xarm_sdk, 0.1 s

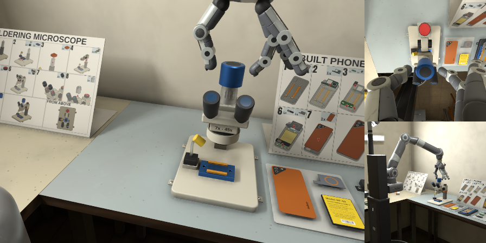R 532 -255 285, 2 -1 -100, -9 -100 1, 65, tips 0 -45 176, 30 112 167, 0 43 178, -30 121 160. Base. Camera 33 -235 407, 87 13 -47, 18 -98 5
arm.set_servo_cartesian([532.0, -254.7, 285.4, 179.2, -1.0, -5.3])
arm.set_gripper_position(363)
arm.move_thumb(0.0, -45.2, 175.7)
arm.move_index(30.3, 112.4, 167.2)
arm.move_middle(0.0, 43.1, 178.1)
arm.move_ring(-30.3, 121.0, 160.1)
base.move(0.0, 0.0, 0.0)

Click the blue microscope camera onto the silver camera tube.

arm.set_servo_cartesian([531.3, -254.0, 318.3, 179.3, -1.0, -5.4])
arm.set_gripper_position(366)
arm.move_thumb(0.0, -45.8, 175.8)
arm.move_index(30.3, 119.1, 162.1)
arm.move_middle(0.0, 43.5, 178.2)
arm.move_ring(-30.3, 123.6, 157.8)
base.move(-0.2, 0.0, 0.0)
